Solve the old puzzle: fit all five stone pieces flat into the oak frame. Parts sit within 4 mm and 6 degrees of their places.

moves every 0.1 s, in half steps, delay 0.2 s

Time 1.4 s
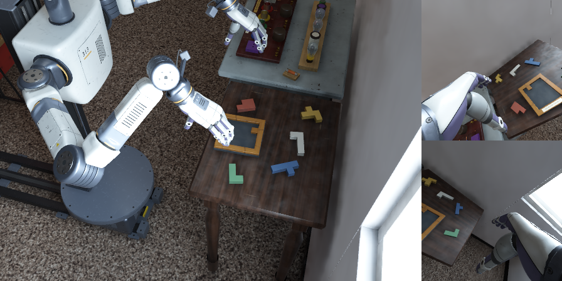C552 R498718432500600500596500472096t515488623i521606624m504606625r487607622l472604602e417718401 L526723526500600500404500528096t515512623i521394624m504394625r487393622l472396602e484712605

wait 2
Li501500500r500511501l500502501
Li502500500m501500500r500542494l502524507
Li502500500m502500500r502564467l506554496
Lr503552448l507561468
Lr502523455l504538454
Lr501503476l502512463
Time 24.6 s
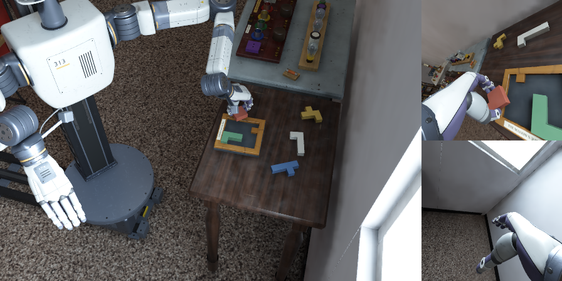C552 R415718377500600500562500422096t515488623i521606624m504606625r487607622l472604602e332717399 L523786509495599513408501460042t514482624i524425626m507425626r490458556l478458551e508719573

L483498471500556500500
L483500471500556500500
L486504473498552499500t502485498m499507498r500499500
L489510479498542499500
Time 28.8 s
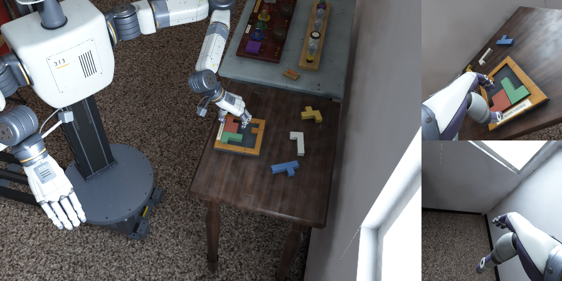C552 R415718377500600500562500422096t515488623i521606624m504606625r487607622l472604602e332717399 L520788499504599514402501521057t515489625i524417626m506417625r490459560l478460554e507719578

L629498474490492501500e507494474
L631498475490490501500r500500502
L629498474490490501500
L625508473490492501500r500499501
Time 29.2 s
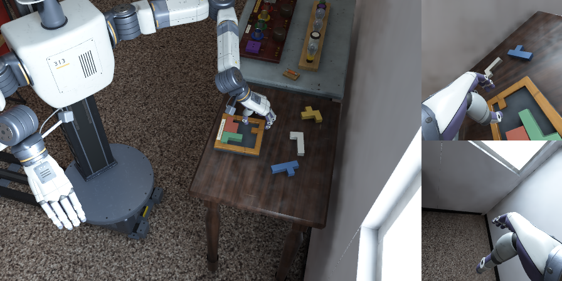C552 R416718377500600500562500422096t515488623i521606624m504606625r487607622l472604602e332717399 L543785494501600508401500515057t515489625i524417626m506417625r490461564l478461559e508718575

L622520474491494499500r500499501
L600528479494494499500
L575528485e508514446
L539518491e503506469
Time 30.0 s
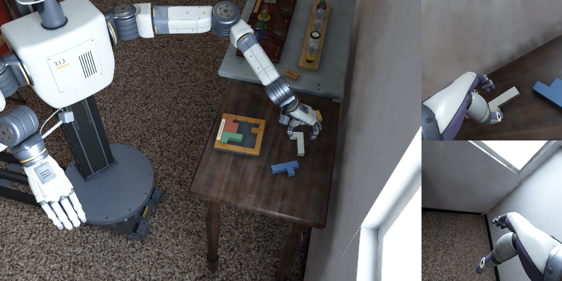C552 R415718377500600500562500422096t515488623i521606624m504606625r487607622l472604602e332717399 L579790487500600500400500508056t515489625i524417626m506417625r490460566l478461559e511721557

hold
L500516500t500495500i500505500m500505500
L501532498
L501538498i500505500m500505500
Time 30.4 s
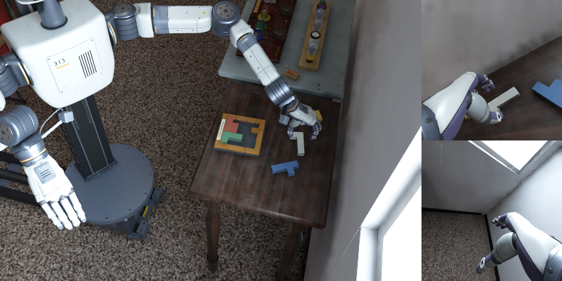C552 R415718377500600500562500422096t515488623i521606624m504606625r487607622l472604602e332717399 L579790486500600499400500508056t515489625i524417626m506418625r490460566l478461559e511721557

L500530500t500496500i500505500m500505500
L500516500t500496500i500505500m500504500
Lt500496500
Lt500496499i500503499m500502499r500500499l501500500
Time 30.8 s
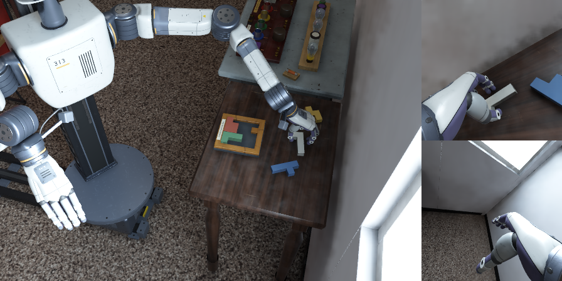C552 R416718377500600500562500422096t515488623i521606624m504606625r487607622l472604602e332717399 L579797486500600500400500508042t515482625i524425626m506425625r490460566l478461559e511724555

Lt500500499i500501500m500501500r499500500
Lt500495500i500506500m500506500
Lt500490500i500511500m500511500
Li500512500m500512500
Lt500489500i500505500m500505500r501500500
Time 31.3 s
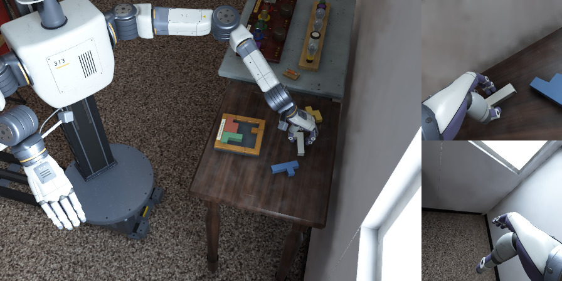C552 R415718377500600500562500422096t515488623i521606624m504606625r487607622l472604602e332717399 L579797486500600499400500508036t515479624i524428625m506428625r490460566l479461559e511724555

Lt500501500
Lt500496499i499502499m500502499r500500499
Lt501491497i499506498m500505498r500500497l500500498
Lt501486496i499507498m500507497l501500497
L500496500t501487496r500500497
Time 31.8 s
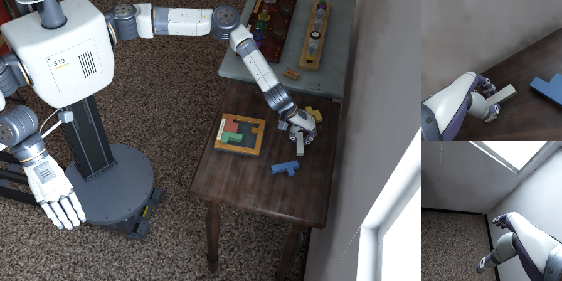C552 R415718377500600500562500422096t515488623i521606624m504606625r487607622l472604602e332717399 L579797486500600499400500508020t515472624i524437625m506436625r490460566l479461559e511724555

L500476500t501486496i499508498m500507497r500500497l501499497
L497454501500502500500r500500497
L482442498501516498500r500500497l500500498
L465446495500532500500r500500497l500500498
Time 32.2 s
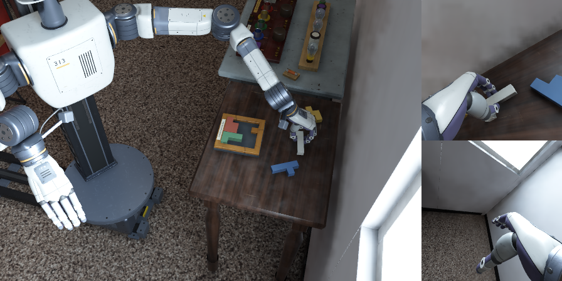C552 R416719376500600500562500422096t515488623i521606624m504606625r487607622l472604602e332717399 L579793486500600500400500508018t515471624i524438625m507437625r490460561l479460555e511722556

L452466494500548500500e494482552
L445486494500556500500r500499497l500499498
L440498494500558500500
L441500492499558502500
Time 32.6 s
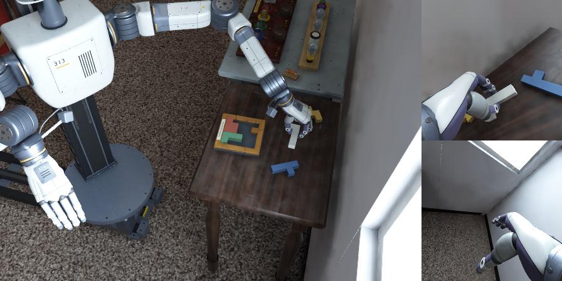C552 R415718377500600500562500422096t515488623i521606624m504606625r487607622l472604602e332717399 L571786485501600500406501533018t515471624i524438625m507437625r490460559l479460553e510719564

L441500492499558502500r499499499l500499499
L441500492499556502500
L440500494499556502500
L440500494499558502500r500498499
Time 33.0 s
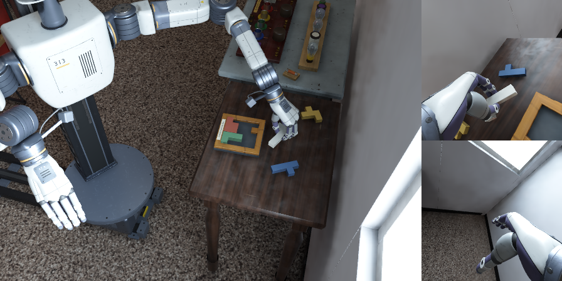C552 R415718377500600500562500422096t515488623i521606624m504606625r487607622l472604602e332717399 L559785484500600500427501568018t515471624i524438625m507437625r490459557l479459552e508720574

L441500492500558500500
L441498492500560500500e498500511
L441500492499558502500e501500506
L441500492499558502500e500502500
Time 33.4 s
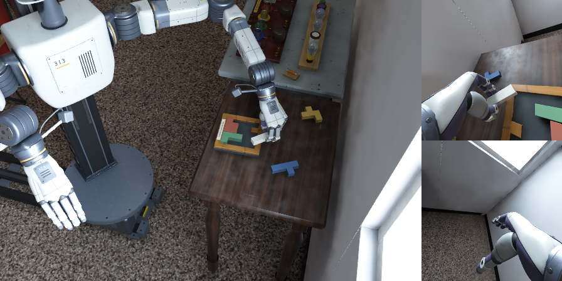C552 R415718377500600500562500422096t515488623i521606624m504606625r487607622l472604602e332717399 L547786482500600499461501592018t515471624i524438625m507437625r490457556l478459551e507721579

L441500492500558500500e501506494
L444500491500556500500e504506490
L454508495499546502500e504508486
L465514495499534502500t502486497
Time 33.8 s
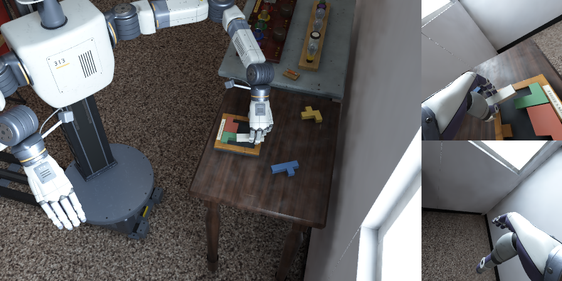C552 R415718377500600500562500422096t515488623i521606624m504606625r487607622l472604602e332717399 L534785480499600499501501600018t515471624i524438625m507437625r490457556l478459551e507721579

L482510498500518500500
hold
hold
hold
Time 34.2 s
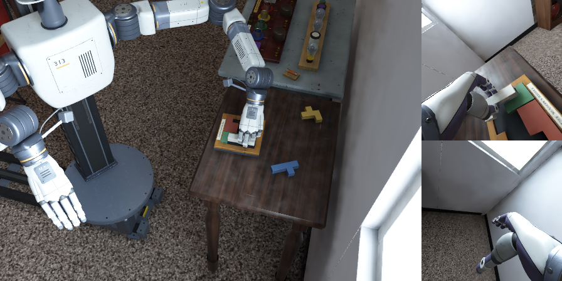C552 R416718377500600500562500422096t515488623i521606624m504606625r487607622l472604602e332717399 L528788480499600499522501598018t515471625i524438625m507437625r490457556l478459551e507723577

L500500500
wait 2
L500500500
L501502498502496501500
L501504498503494502500
L502504497502494504500
L501506498501496503500
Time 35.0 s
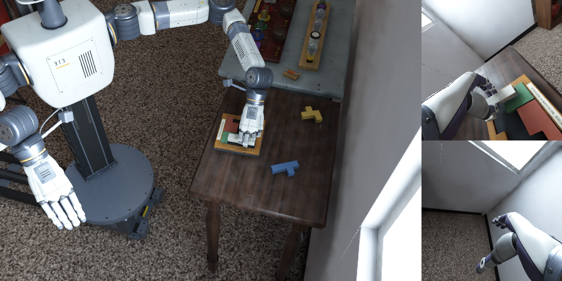C552 R415718377500600500562500422096t515488623i521606624m504606625r487607622l472604602e332717399 L528788480499600499521501598018t515471625i524438625m507437625r490457556l478459551e507723576

L501508498
L499510502
L498510503t503486496m499507498
L499508506501502498500
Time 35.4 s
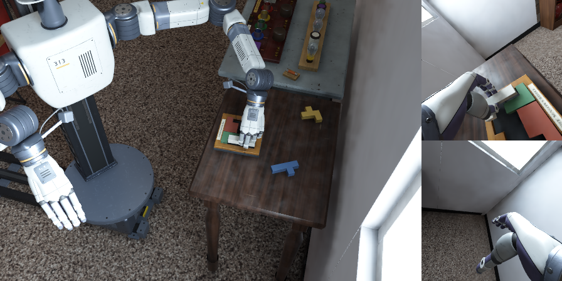C552 R415718377500600500562500422096t515488623i521606624m504606625r487607622l472604602e332717399 L529789479497600500518500598018t515471625i524438625m507437625r490457556l478459551e508723576

L500510504
L499510502
L499508497
L500506496500502500500
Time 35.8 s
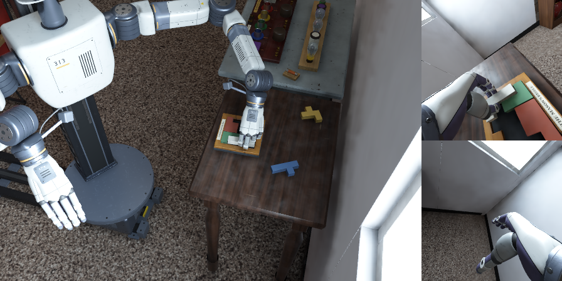C552 R415718377500600500562500422096t515488623i521606624m504606625r487607622l472604602e332717399 L529792480498600501519499598018t517471625i524438626m506438625r490457556l478459551e507724576

hold
L501504498
L500506500t501485495m500505498
L500500500
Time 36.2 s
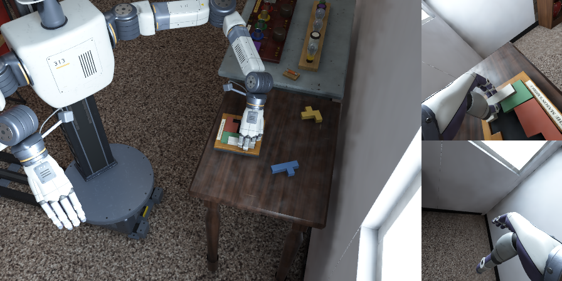C552 R415718377500600500562500422096t515488623i521606624m504606625r487607622l472604602e332717399 L529793480498600501520500598018t516471625i524438625m506438625r490457556l478459551e508724575

hold
hold
hold
hold
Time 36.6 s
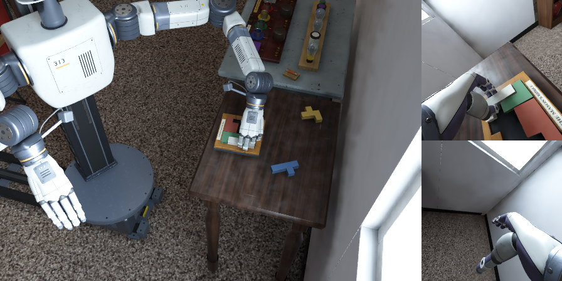C552 R415718377500600500562500422096t515488623i521606624m504606625r487607622l472604602e332717399 L529793480497600501520500598018t516471624i524438625m507438625r490457556l478459551e508724575

hold
L501498498t501487496i499506498
Lt500494498i499503499m500502499
Lt500501500i500499500m500499500
Lt500503500i500497500m500498500
L500498500t500504500i500495500m500496500
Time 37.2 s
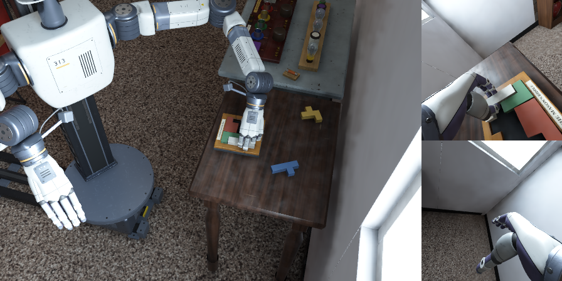C552 R415718377500600500562500422096t515488623i521606624m504606625r487607622l472604602e332717399 L529793480498600501520499598019t516472624i524438625m507438625r490457556l478459551e508724575

L503492499t500512500i500486500m500486500r500501502l500501502
L507476497500498500500t500519500i500479500m500479500r500502506l500501503
L515462491500494500500t500515500r500501504
L546464472500480500500r500503504l501501505
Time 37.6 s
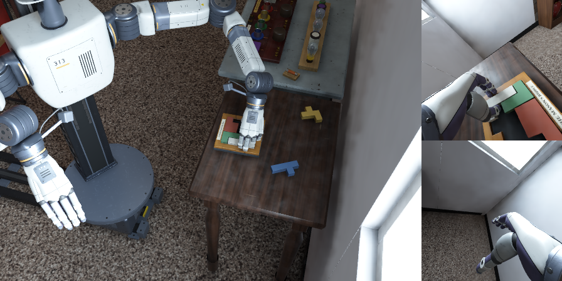C552 R415718377500600500562500422096t515488623i521606624m504606625r487607622l472604602e332717399 L529791479498600501519500598037t516480624i524428626m507428625r490458557l478459552e508723575

L577476451498468499500r500502504
L597492438499462497500l501501504
L601500435499462497500l500500502e513496414
L598508436499464497500r500500502l500500502
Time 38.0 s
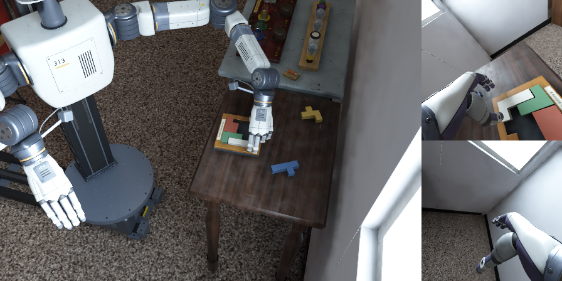C552 R415718377500600500562500422096t515488623i521606624m504606625r487607622l472604602e332717399 L538785474498600500507500600062t515492624i524415625m507415625r490461562l479460557e509723570

L594516438499468497500r500499501
L578526450501478498500r500499501
L558528463501486498500r500499501
L531520479
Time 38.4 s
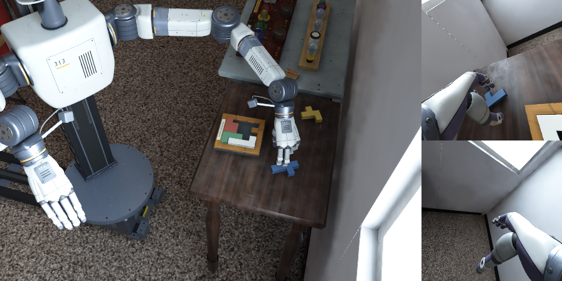C552 R415718377500600500562500422096t515488623i521606624m504606625r487607622l472604602e332717399 L558786461498600499481500598062t515492624i524414625m507415625r490461565l479461559e511724551

L511508493499498497500
hold
hold
hold
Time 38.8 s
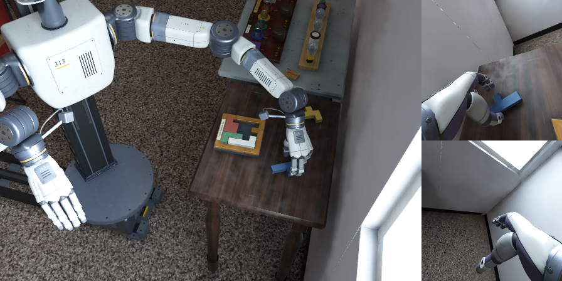C552 R415718377500600500562500422096t515488623i521606624m504606625r487607622l472604602e332717399 L566790456499600500475500597062t515492624i524414625m507415625r490460566l479461560e509728539

hold
L502518501
L502532501
L500538500501500498500
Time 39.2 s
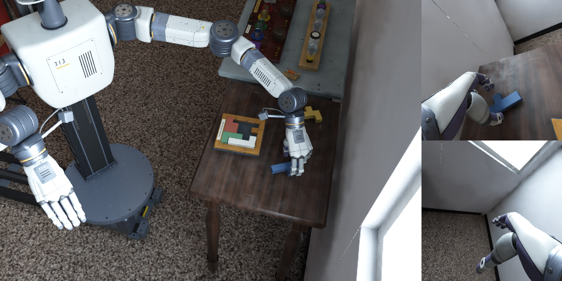C552 R415718377500600500562500422096t515488623i521606624m504606625r487607622l472604602e332717399 L566790456499600500475500597062t515492624i524414625m507415625r490460566l479461560e509728540

L500530500
L500516500
hold
L500500500
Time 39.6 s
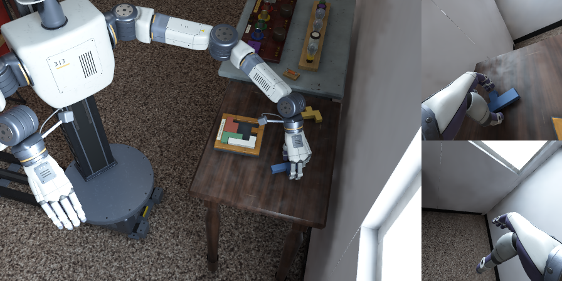C552 R415719376500600500562500422096t515488623i521606624m504606625r487607622l472604602e332717399 L566797456500600500475500597062t515492624i524414625m507415625r490460566l479461560e509731538

hold
Lt500493500i500506500m500506500
Lt500487500i500512500m500512500
Li500512500m500512500
Lt500489500i500512500m500512500
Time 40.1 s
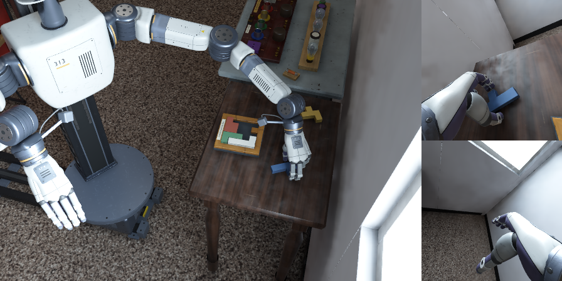C552 R415718377500600500562500422096t515488623i521606624m504606625r487607622l472604602e332717399 L566797456500600500475500597060t515491624i524415625m507416625r490460566l479461560e509731538

Lt499500500i499501500m500501500
Lt500493499i499502499m499502499r500500499l500500499
Lt501486498i499503499m499503498r500500497l500500497
Lt501485498i499505499m500506498l501500497
